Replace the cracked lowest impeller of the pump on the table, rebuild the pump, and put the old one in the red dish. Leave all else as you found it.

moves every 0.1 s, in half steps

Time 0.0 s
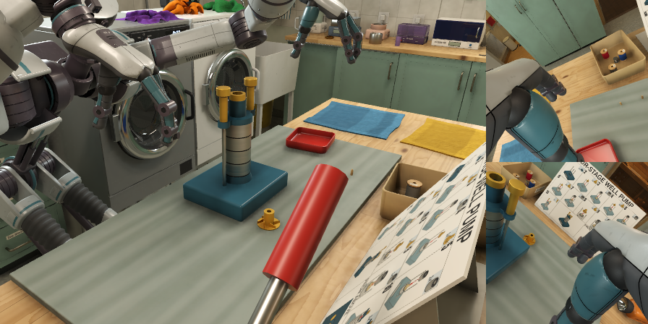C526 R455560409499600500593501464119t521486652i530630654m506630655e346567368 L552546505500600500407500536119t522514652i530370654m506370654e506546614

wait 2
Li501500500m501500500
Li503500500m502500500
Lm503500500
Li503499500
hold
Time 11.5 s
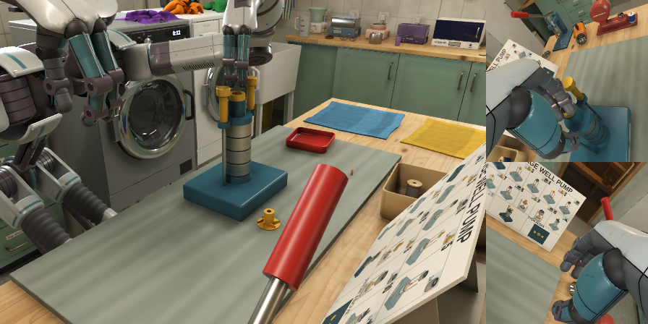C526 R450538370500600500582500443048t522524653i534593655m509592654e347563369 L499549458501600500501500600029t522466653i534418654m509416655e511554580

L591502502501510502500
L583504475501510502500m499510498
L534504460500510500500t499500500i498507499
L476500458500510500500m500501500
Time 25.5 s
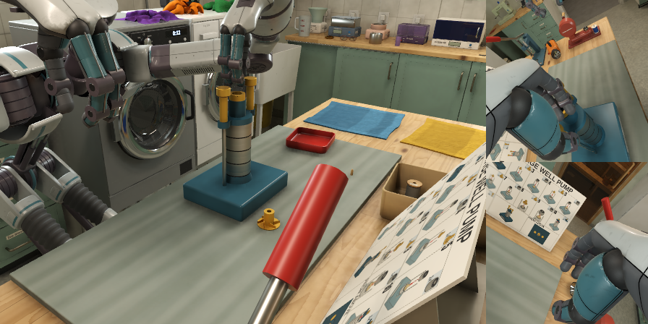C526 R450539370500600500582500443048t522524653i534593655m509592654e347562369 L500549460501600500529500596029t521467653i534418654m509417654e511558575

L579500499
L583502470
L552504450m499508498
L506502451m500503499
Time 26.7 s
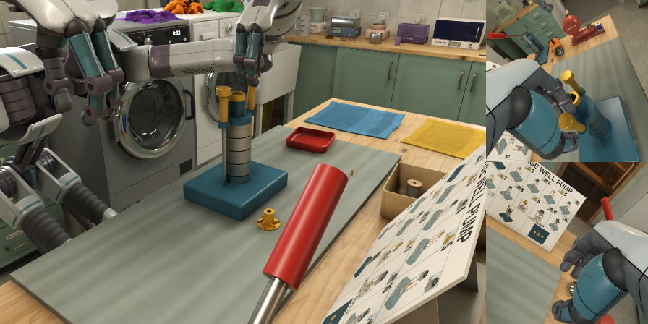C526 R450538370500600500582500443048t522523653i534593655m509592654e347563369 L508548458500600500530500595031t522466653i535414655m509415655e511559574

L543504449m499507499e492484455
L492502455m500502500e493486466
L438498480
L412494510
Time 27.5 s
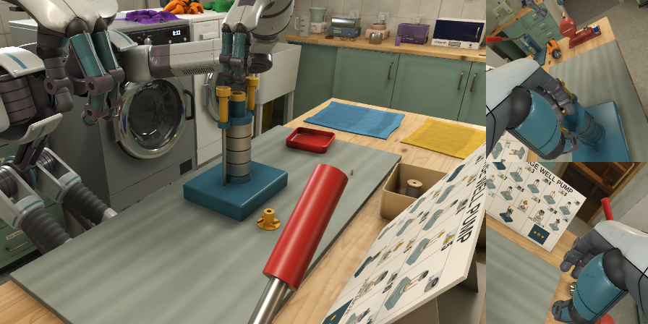C526 R450538371500600500582500443048t522524653i534593655m509592654e347563369 L501548460501600500529500596029t522466653i534418654m509417655e511559575

L585502483
L577502458
L532504450m499506498
L481502458
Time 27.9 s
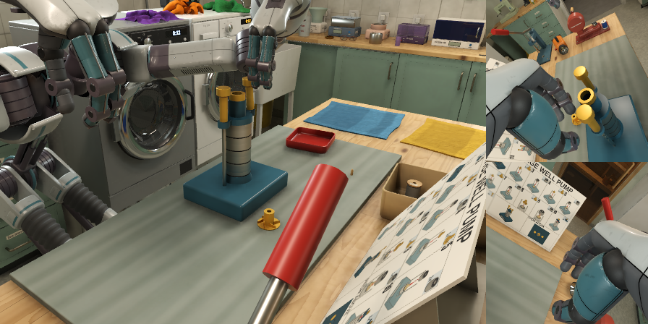C526 R451539370500600500582500443048t522524653i534593655m509592654e347562369 L512549453499600500529500596028t521466653i534418654m509418654e510557569

L431498488m500500499
L412498519m500499500e504502529
L435498545
L471500553t509494500
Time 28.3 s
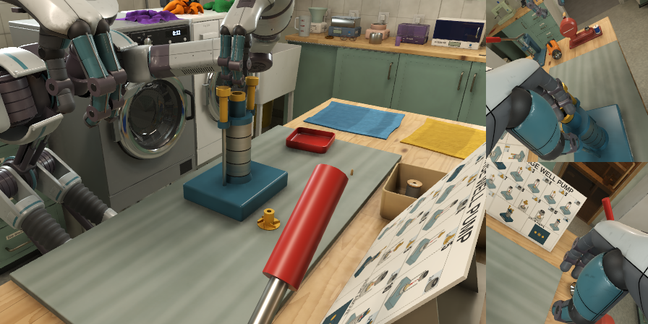C526 R450538371500600500582500443048t522524653i534593655m509592654e347563369 L498548457501600500529500596029t520467653i534418654m509418654e510557572

L533498538t502498500
L573500510
L584502477
L569504455m499507499
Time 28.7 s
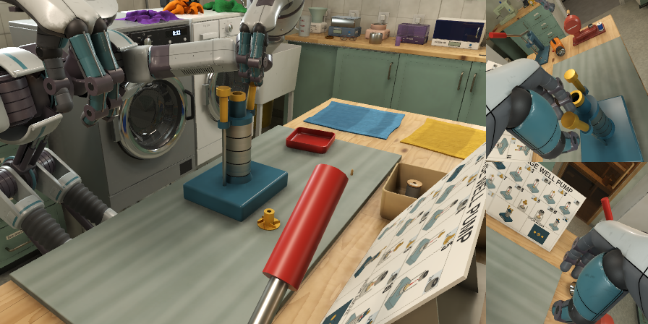C526 R450539370500600500582500443048t522524653i534593655m509592654e347563369 L510548457500600500530500595030t522466653i534415655m509416655e511558573

L519504451
L468500464m500501500e495488474
L425498495e500492504
L415496526e505502535
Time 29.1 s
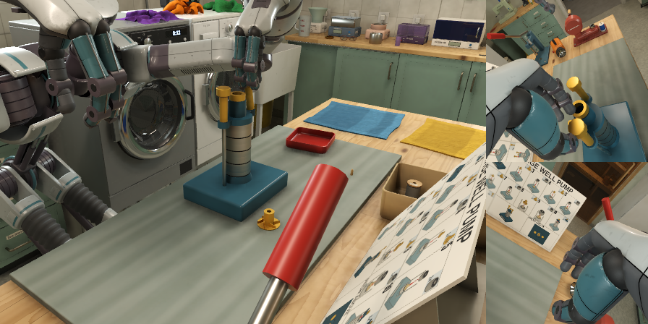C526 R450539370500600500582500443048t522524653i534593655m509592654e347562369 L504548453500600501529499596032t516471654i534418654m509418654e510556568

L443498548
L486502551
L543498531
L577502504
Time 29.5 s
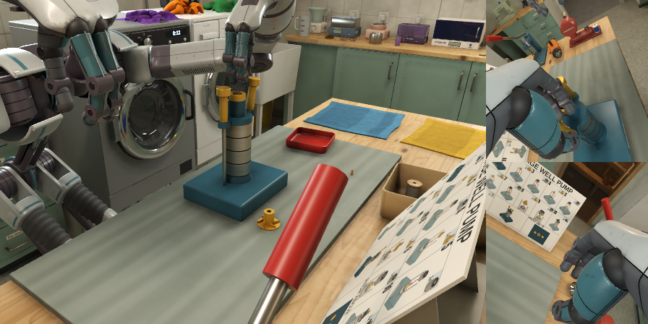C526 R450538371500600500582500443048t522524653i534593655m509592654e347563369 L503548460500600500530500595030t521466653i534418654m510413656e511558576

L581502471
L562504454m499507498
L507504472m500503499e495490485
L456502505
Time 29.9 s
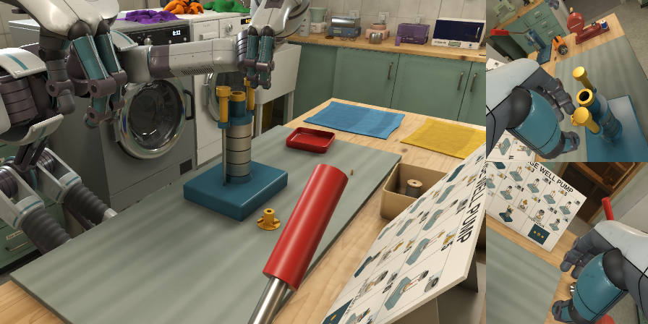C526 R451539370500600500582500443048t522524653i534593655m509592654e347563369 L511549454499600501529500596028t521466653i534418654m509418654e510557569

L449496519m500499500
hold
hold
hold
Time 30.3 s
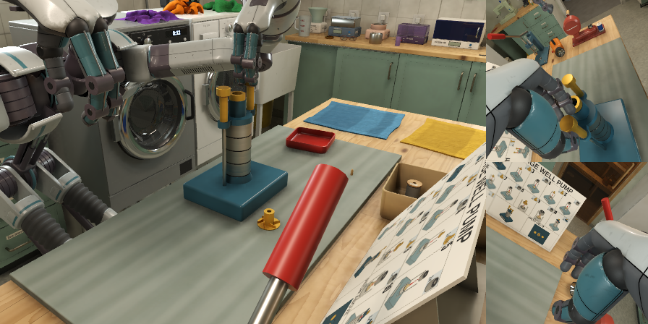C526 R450539371500600500582500443048t522524653i534593655m509592654e347562369 L505548456500600500529500596028t521466653i534418654m509417654e510557572

hold
hold
L463500510
L442504518
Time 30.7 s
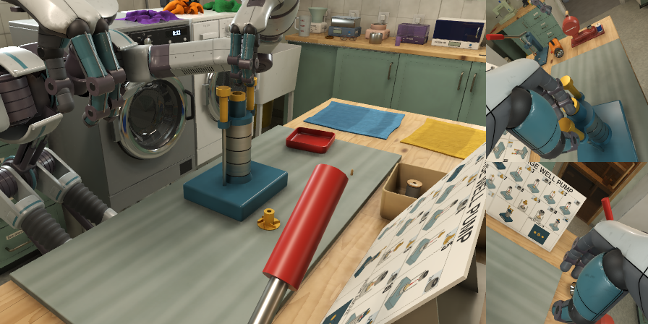C526 R450539371500600500582500443048t522524653i534593655m509592654e347562369 L501548457500600500529500596028t521466653i534418654m509417654e510558572

L476506524
L536502521
L579500499
L585500470m500502500e495488469
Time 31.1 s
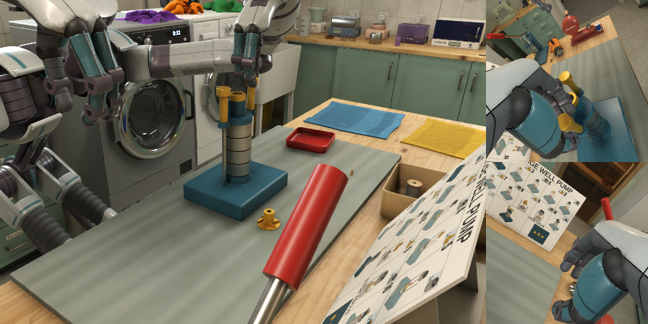C526 R450538371500600500582500443048t522523653i534593655m509592654e347562369 L508548459500600500530500595031t522466653i534416655m509413655e511559574

L553502452m500507499e492482459
L506502451
L448500473m500501500
L416498504
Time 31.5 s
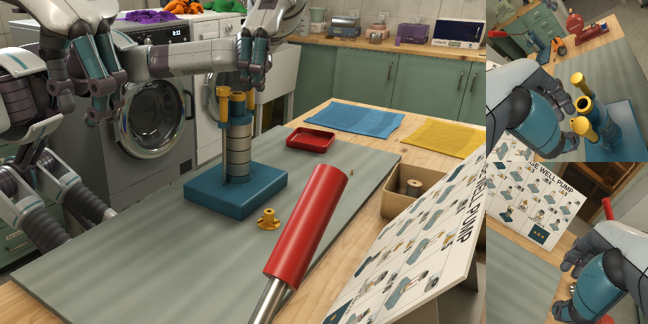C526 R451539370500600500582500443048t522524653i534593655m509592654e347563369 L506549452500600501529500596029t519467653i534418654m509418655e510557567

L422498536m500499500
L451500551
L507500545e506506541
L558500526e503502525
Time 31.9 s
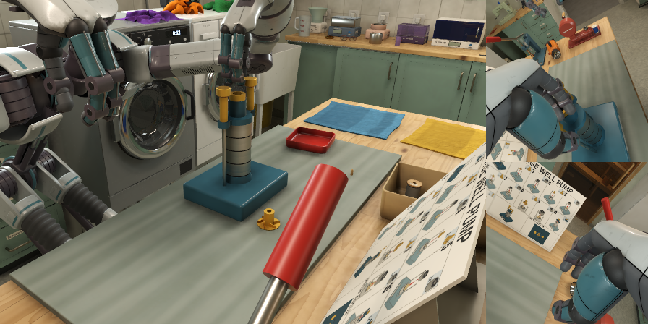C526 R450538371500600500582500443048t522524653i534593655m509592654e347563369 L501548460501600500529500596028t521466653i534418654m509417655e511559575

L584500492e498494490
L580502463m499504499e494490459
L541504450m499508498e492486455
L492506455m500502500
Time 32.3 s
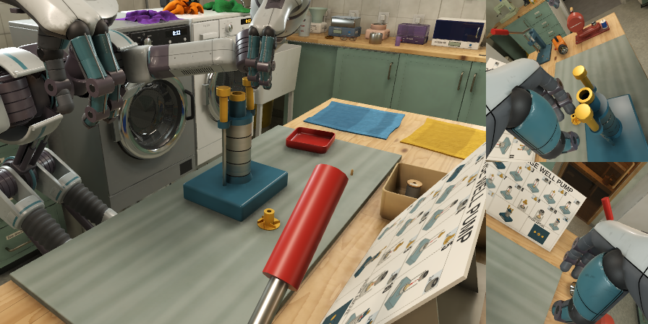C526 R450539370500600500582500443048t522524653i534593655m509592654e347563369 L512549453499600500529500596028t521466653i534418654m509418654e510557570

L440498479
L414496509m500499500
L429498542
L459500554t509495500
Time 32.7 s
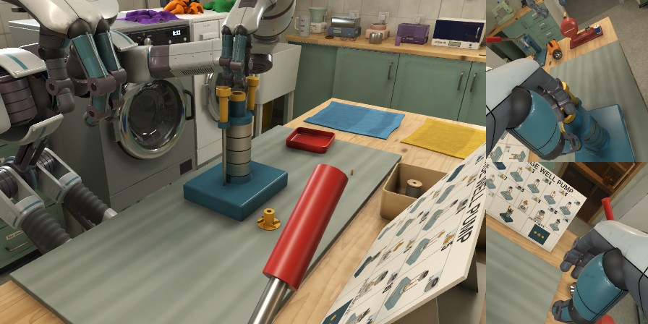C526 R450538371500600500582500443048t522524653i534593655m509592654e347563369 L499548456501600500529500596029t520467653i534418654m509418655e510558571

L520500544e505506540
L566502518t500499500e501500517
L587502484
L576504459t499500500
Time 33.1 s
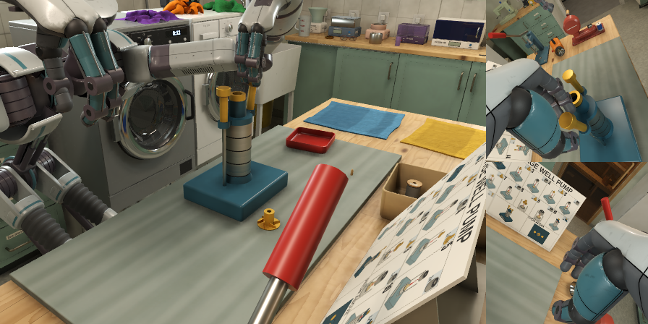C526 R450538370500600500582500443048t522523653i534593655m509592654e347563369 L509548458500600500530500595031t521466653i535414655m509415655e511558574

L532504450m499507498
L479502459m500502500
L432498487
L414496518m500499500e504500522
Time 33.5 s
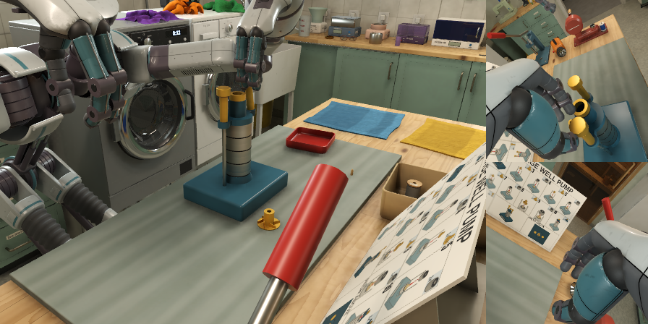C526 R450539370500600500582500443048t522524653i534593655m509592654e347563369 L505548452500600500529499596031t516469653i534418654m509418655e510557567

L435498545e507506549
L471500553t506494499
L533500538
L573502510t501499500
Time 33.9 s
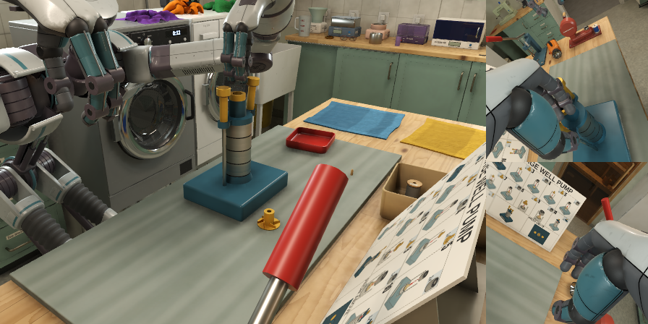C526 R450538371500600500582500443048t522524653i534593655m509592654e347563369 L502548460500600500530500596029t522466653i534418654m510414655e511558576

L586504476
L571504454t500501500m499506498
L521502451m500505499e491484462
L467502462m500501500
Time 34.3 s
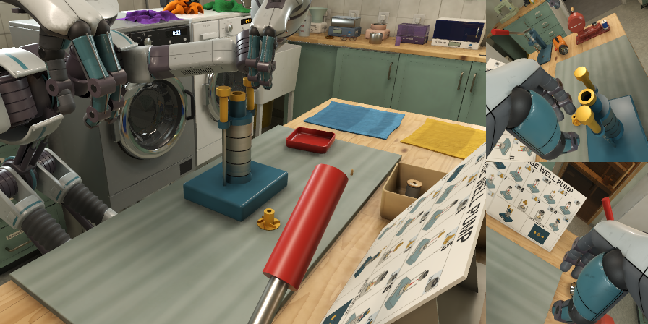C526 R451539370500600500582500443048t522524653i534593655m509592654e347563369 L512549452499600500529500596028t522466653i534418654m509418654e510557568

L425498495
L413498527
L443498548
L486500551t504494500
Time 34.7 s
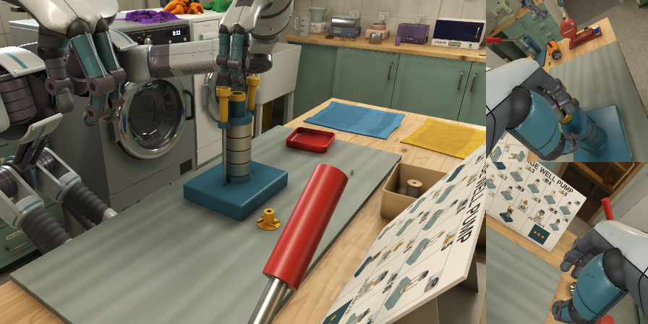C526 R450538371500600500582500443048t522524653i534593655m509592654e347562369 L498548458501600500529500596029t521467653i534418654m509418654e510558572

L546500532t501498500e504502527
L579502503e500496500
L581500471e496490471
L561504456m499507498e493488457
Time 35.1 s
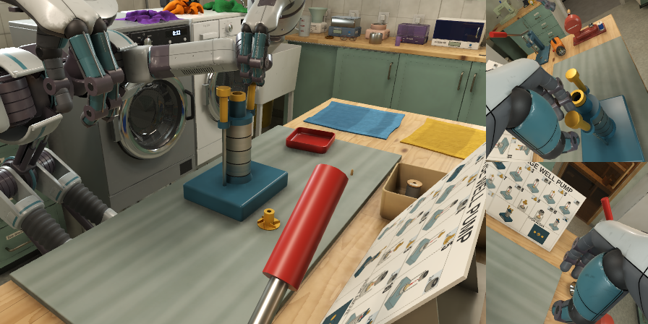C526 R450539370500600500582500443048t522523653i534593655m509592654e347563369 L511548457500600500530500596029t522466653i534416655m509417654e511558573

L505502473
L455500503m500501500
L448498517m500499500
hold
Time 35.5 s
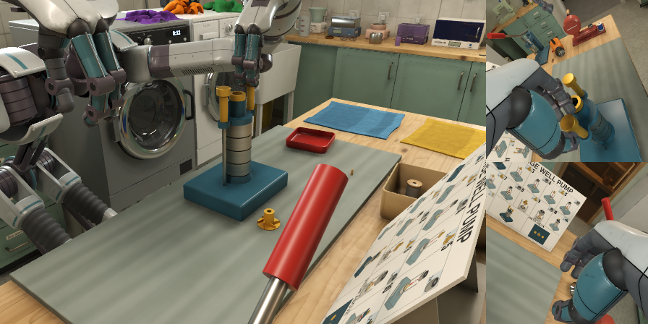C526 R450538371500600500582500443048t522523653i534593655m509592654e347563369 L505548457500600500529500596027t522466653i534418654m509418654e510558572

L498500501
hold
hold
hold
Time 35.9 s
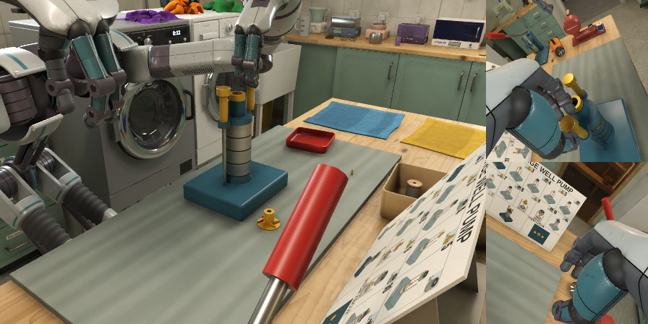C526 R450539370500600500582500443048t522524653i534593655m509592654e347563369 L506548456500600500529500596028t522466653i534418654m509417654e510558572

Lt500499500i500501500m500501500
Lt500496500i500504500m500504500
hold
Lt500496500i500504500m500504500
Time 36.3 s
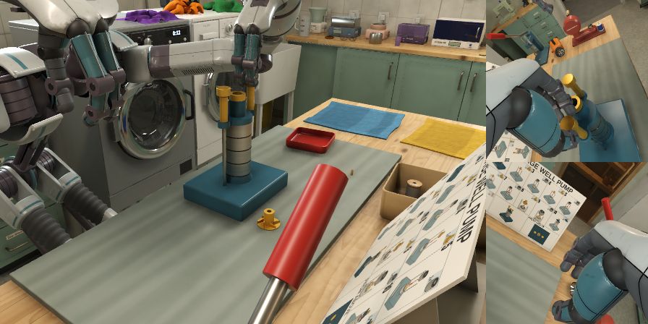C526 R450539370500600500582500443048t522524653i534593655m509592654e347563369 L506548456500600500529500596022t522463653i534421654m509421654e510558572

Lt500501500i500499500m500504500
Lt500494498i499503499m500503499
Lt502476492i498511496m499510495
Lt503467488i498515495m499513494
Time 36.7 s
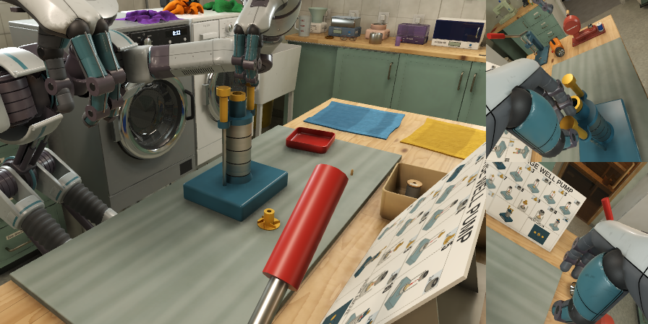C526 R450539370500600500582500443048t522523653i534593655m509592654e347563369 L505548456500600500529500596018t522460652i533422654m508423654e510558572

L500500500500494500500t503470489
L500500500500466500500i498515495m500513494
L498500501500436500500
L496500502499418498500t502470488i497516495m500515494e498458547
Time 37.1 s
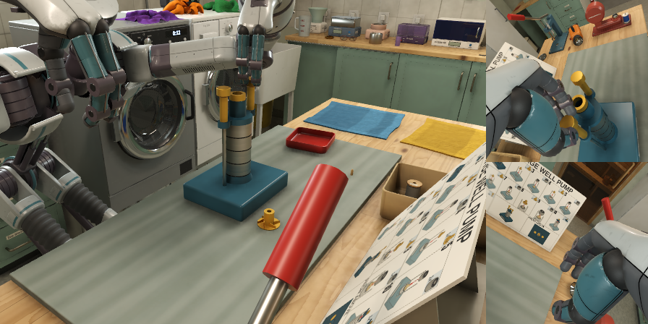C526 R450539370500600500582500443048t522524653i534593655m509592654e347563369 L505548456500600500501500600017t522459652i534423654m509422654e511556575

L496500502499414498500t503466486i497518494m499517493
L497500499499414498500t504462483i497520493m499519491
L500500500500420500500t504460481i497521492m499520490
L499500498499448498500
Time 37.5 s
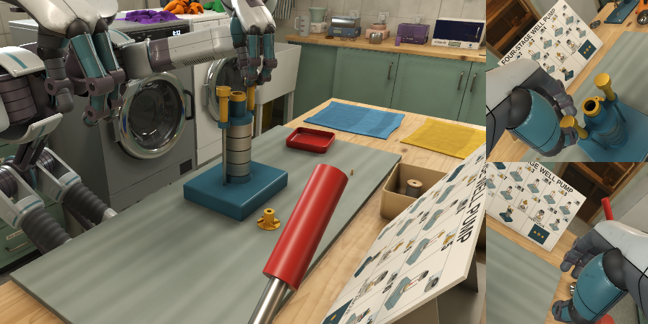C526 R450539370500600500582500443048t522524653i534593655m509592654e347562369 L505548456500600500447500585016t522459652i535423654m509422654e509546580

L500500500499478498500
hold
hold
hold
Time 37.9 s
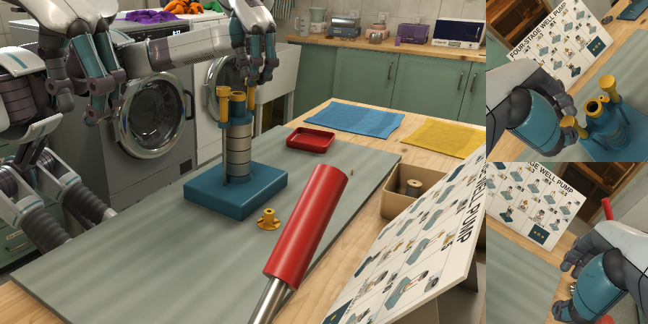C526 R450539371500600500582500443048t522524653i534593655m509592654e347562369 L505548456500600500443501582016t522459652i535423654m510422654e509545580

hold
hold
L499502498
hold
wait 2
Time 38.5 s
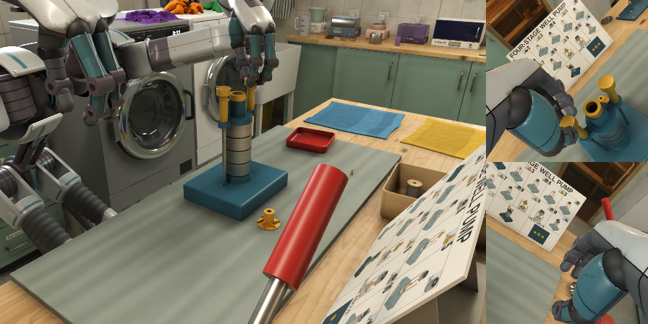C526 R450538371500600500582500443048t522524653i534593655m509592654e347562369 L505548456501600500443501582016t522459652i535423654m510422654e509545580

L471504480500504500500t502479493i498511497m499511496e496490482
L451506470500508500500t501500500i500501500m500501500
L463506495501510502500t500501500i500499500m501500500
L495504533501512502500m501502499
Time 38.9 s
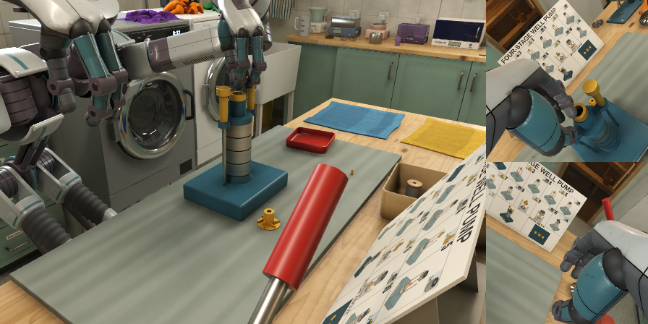C526 R450539370500600500582500443048t522524653i534593655m509592654e347563369 L499549454500600500448500585015t522458652i535424654m510421654e508544577

L551498554500510500500t499507501i500493501m500496500
L583498546500510500500
L579502508501510502500t500505500m498504498e502510510
L543502469501510502500m499502499e499500474
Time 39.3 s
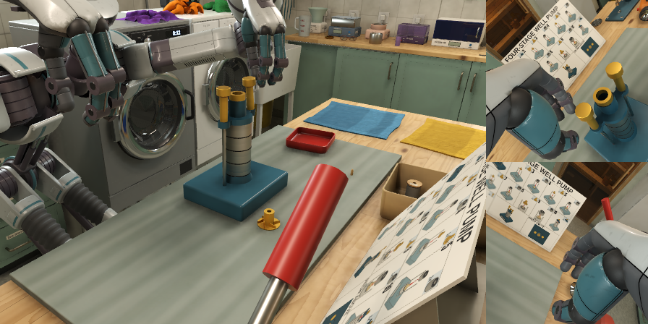C526 R451538371500600500582500443048t522524653i534593655m509592654e347563369 L512549460500600500455500589027t522464652i535418655m509417654e510548584

L480500443500510500500e497496451
L434500442499510498500t500501501e495492452
L416498475499512498500i499500500
L425500510500512500500t509498501
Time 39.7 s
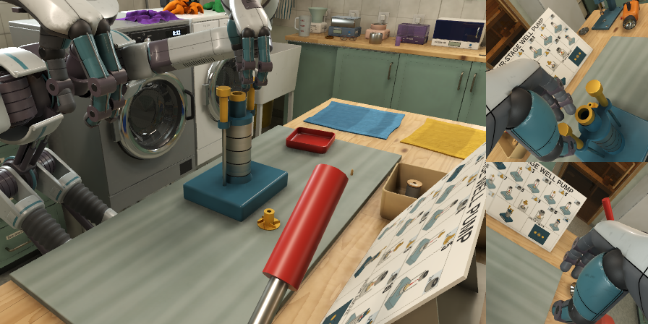C526 R450539371500600500582500443048t522524653i534593655m509592654e347563369 L501549452500600500462500592030t519468653i534418655m509417654e509547577

L472500539500510500500t509494500
L527500554500510500500t502499500
L576500544499510503500
L590502518501510502500t499500500e504518518
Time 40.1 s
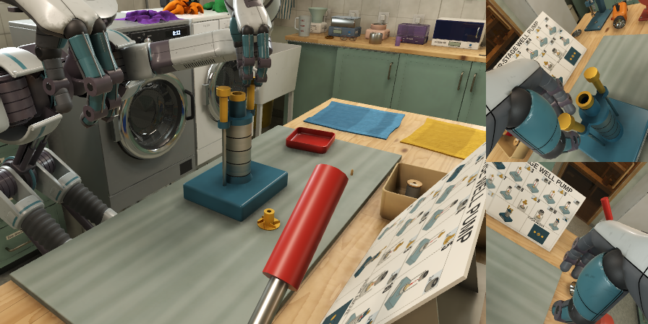C526 R450538370500600500582500443048t522523653i534593655m509592654e347563369 L507548459500600499469501595031t523466653i534415655m509415655e510550583

L565502483501510502500m499506499e500506487
L519500456500510500500m500502500
L459500449500510500500
L421498462501510497500
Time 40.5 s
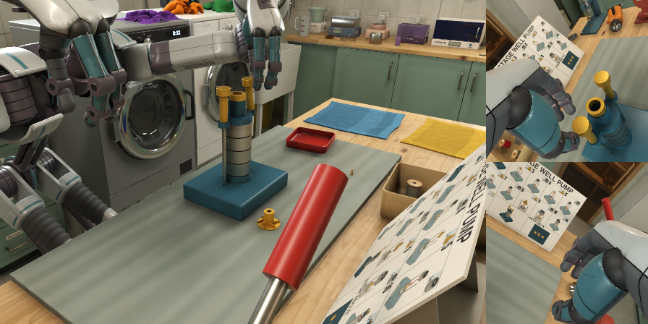C526 R450539370500600500582500443048t522524653i534593655m509592654e347562369 L508549452500600500476500597029t517467653i534418655m509418654e510551577

L418498498501510497500
L436500527500510500500t510496500
L494500549498510501500e506514546
L549500548499510503500t501499500e506518546
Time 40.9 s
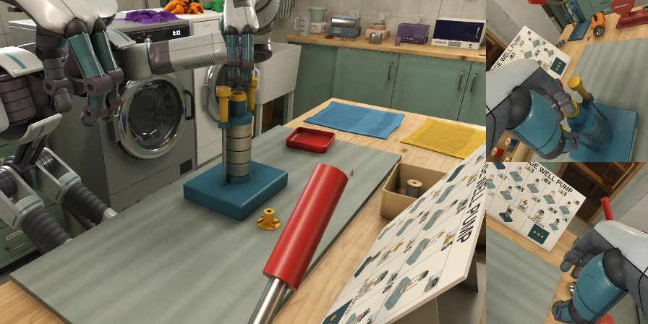C526 R449538370500600500582500443048t522524653i534593655m509592654e347562369 L500548458501600500483501599028t522466653i534418655m509418655e510552579

L587500526501510502500e504516522
L590504494501510502500e501510488
L550502466500510500500m499506498
L498500453500510500500t499500500m500501500
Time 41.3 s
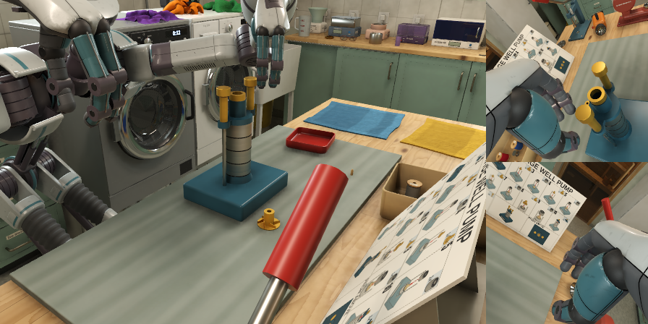C526 R451539371500600500582500443048t522524653i534593655m509592654e347563369 L513549455500600499491501600027t522466653i534418655m509418654e511554579

L439498462501510497500
L412498486501510497500
L423498520500510500500
L457500542498510501500t507494500e504508533
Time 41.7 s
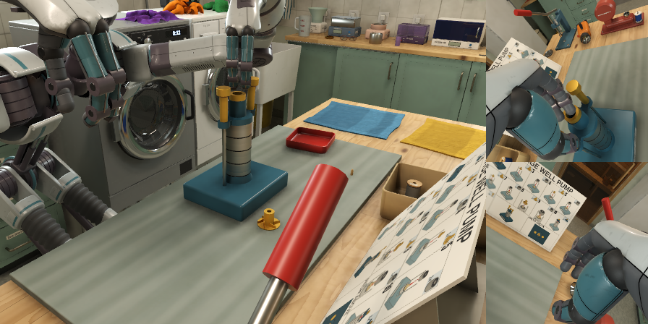C526 R450539370500600500582500443048t522524653i534593655m509592654e347563369 L498548454501600500498500600029t520467653i534418655m509418655e510554575

L522500547500510500500e505512540
L567500535501510502500e504514527
L589502501501510502500e501508493
L580504472501510502500e497500466
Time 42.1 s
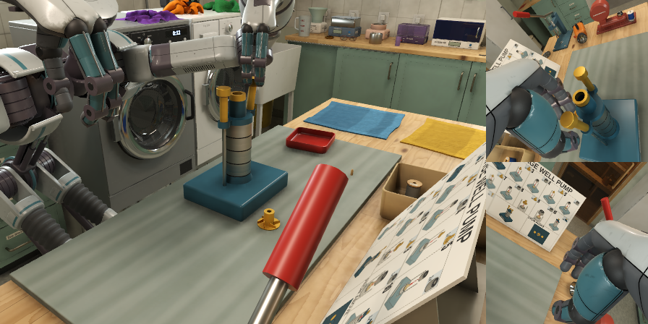C526 R450538370500600500582500443048t522524653i534593655m509592654e347563369 L509548458500600500506500600030t522466654i535414655m509416655e511556579

L533504456502510499500m499506498
L475500456500510500500t499501500m500501500
L426498479499510498500
L411498508499510498500m500499500
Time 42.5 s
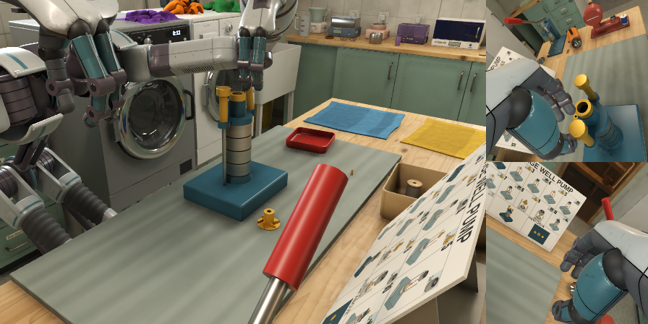C526 R450539370500600500582500443048t522524653i534593655m509592654e347562369 L505548452501600500513500599032t513471653i534418655m509418655e510556571

L437498540500510500500t505498500e504504533
L478500552500510500500t507494499
L538498540501510502500t502498500
L578500512501510502500
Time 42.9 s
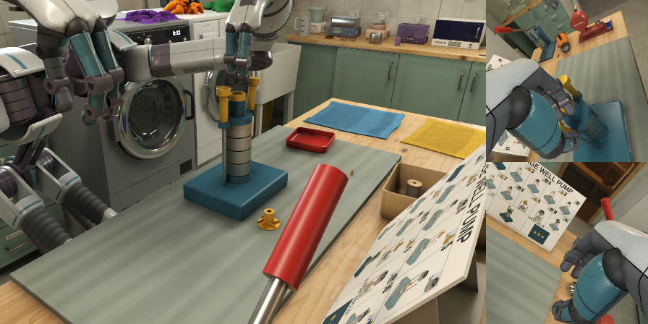C526 R450538371500600500582500443048t522523653i534593655m509592654e347563369 L503548460501600500520500598030t522466653i534418655m510414655e511557578

L586502476501510502500
L564504457501510502500m499507499
L506504475502510499500m500503499
L455500503501510497500m500501500e500500500
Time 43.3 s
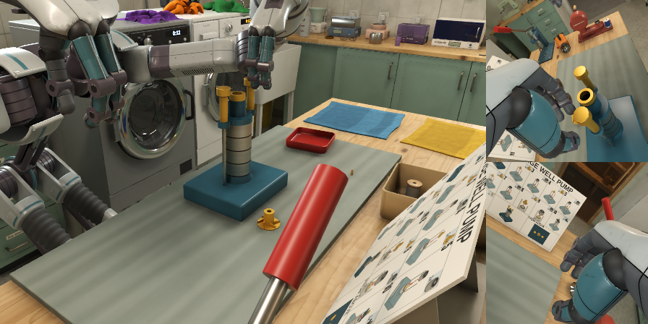C526 R451539370500600500582500443048t522524653i534593655m509592654e347563369 L511549454500600500528500596028t522466654i534418655m509419654e510558570

L449496515499506498500m500499500e502502514
Lm500499500e501496511
L498502501
hold
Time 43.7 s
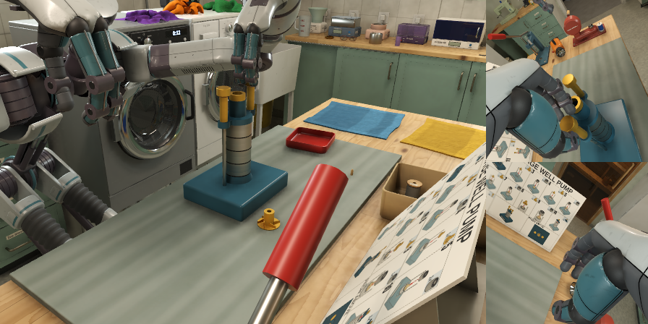C526 R450538371500600500582500443048t522524653i534593655m509592654e347562369 L506548456500600500529500596028t522466654i534418655m509418654e510557572

L502504499
hold
hold
L501496502
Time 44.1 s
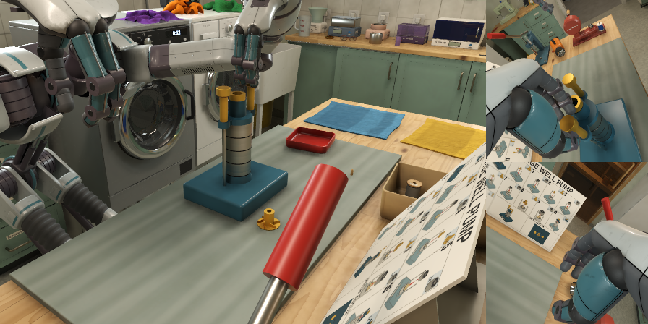C526 R450538371500600500582500443048t522524653i534593655m509592654e347562369 L506548456500600500529500596028t522466654i534418655m509418654e510557572

hold
hold
hold
hold
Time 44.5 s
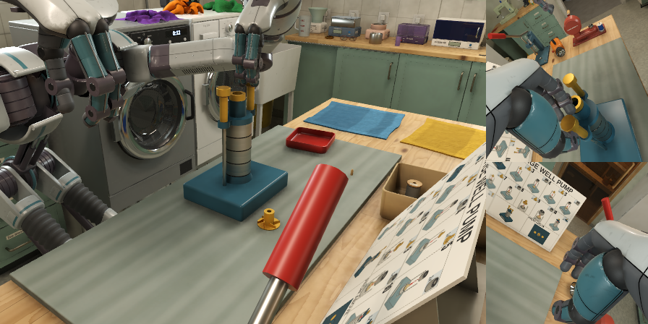C526 R450539370500600500582500443048t522524653i534593655m509592654e347562369 L506548456500600500529500596028t522466654i534418655m509418654e510557572

L464504508
L441508516
L474506525
L535500523
